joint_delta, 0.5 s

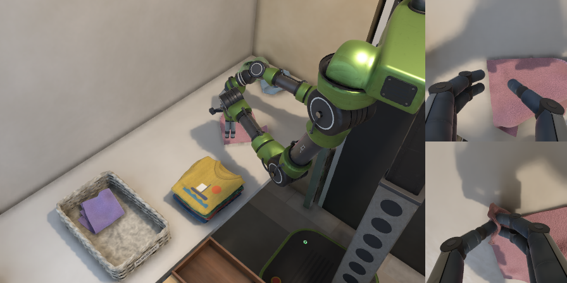R joints -1 18 76 38 -51 131, 676 -138 867, 21 16 -97, -78 -57 -26, 0, tips 0 -7 142, 12 8 144, -12 8 144. L joints -21 14 88 20 -68 148, 560 -1 881, -1 1 -100, 63 -78 -2, 35, tips 0 26 146, 12 -25 147, -12 -25 147. Torso joints 687. Base. Camera -140 978 2050, 44 -54 -72, -77 -64 1

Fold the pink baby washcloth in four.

Rt500522486i500482491m500482491 L508514472562472385499t500500500i500500500m500500500 B500500500
